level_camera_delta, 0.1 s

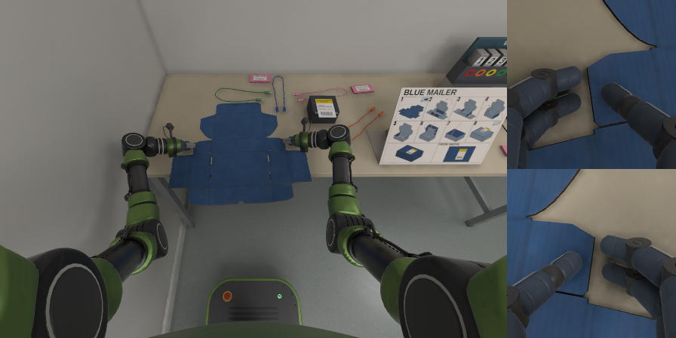R 149 749 606, -37 74 56, 93 27 26, 14, tips 0 -16 145, 12 15 146, -12 15 146. L -268 750 583, 31 74 59, 95 -27 -16, 15, tips 0 16 146, 12 -16 147, -12 -15 147. Base. Head 0 58. Camera 1576, 0 85 53, 100 0 0

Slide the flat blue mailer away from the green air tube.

R491503499500500500501t500500500i500500500m500500500 L509503500500500501501t500500500i500500500m500498501 B500500500
